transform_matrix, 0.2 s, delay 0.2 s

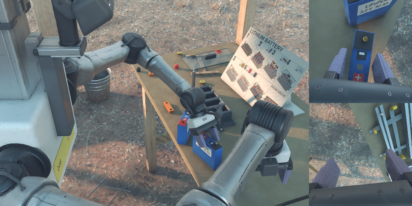R 597 -154 1218, 5 6 -100, 100 6 5, 94. L 537 268 948, 35 -50 -79, -82 -57 0, 54. Base. Camera 380 -727 1843, -4 81 -58, 100 2 -3
right matrix: -0.062 0.997 0.050 0.597 0.997 0.059 0.058 -0.154 0.055 0.053 -0.997 1.218; gripper: 0.094
left matrix: 0.450 -0.822 0.348 0.537 -0.653 -0.569 -0.499 0.268 0.608 -0.003 -0.794 0.948; gripper: 0.054
base: 0.000 0.000 0.000

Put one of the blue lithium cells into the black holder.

left gripper: 0.000
